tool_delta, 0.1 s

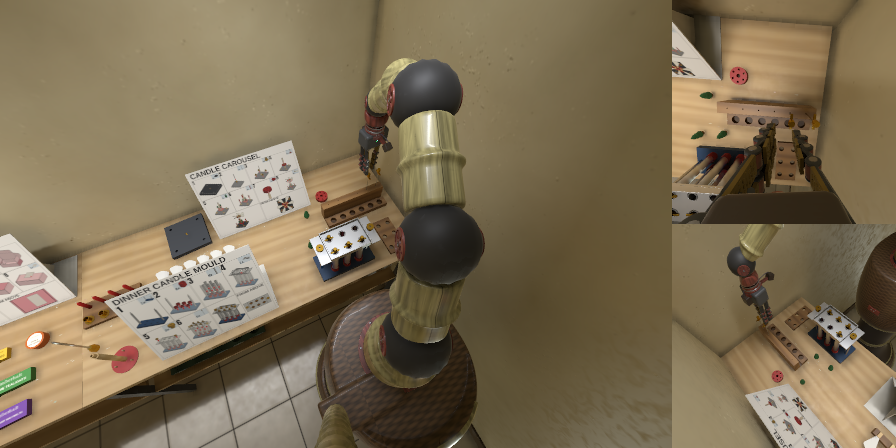R 126 795 714, -1 100 -1, 85 1 53, 26. Base. Camera 1844, 0 87 50, 100 0 0

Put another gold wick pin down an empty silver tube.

R512519515498501513500 B500500500
